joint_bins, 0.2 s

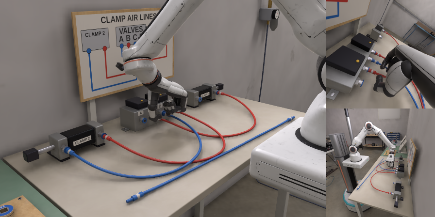R joints -21 35 104 -67 75 126, 603 35 48, 13 -9 -99, -6 -99 8, 11, tips 25 44 155, 25 90 156, 9 62 104, -14 57 94, -31 56 85. Torso joints 522. Base. Camera -125 802 473, 65 -68 -34, -72 -69 -1

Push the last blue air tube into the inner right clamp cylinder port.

129 110 141 131 132 131 20 128 128 128 128 128 128 128 128 128 128 128 128 128 128 128 128 128 128 128
